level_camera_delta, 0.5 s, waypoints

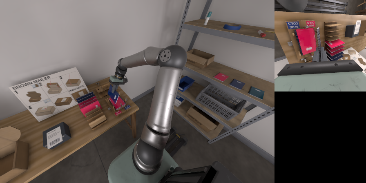R -182 513 495, -39 87 -31, -69 -50 -52, 4. Base. Camera 1490, 0 72 69, 100 0 0

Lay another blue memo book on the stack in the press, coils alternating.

R499549501500500500496 B500500500
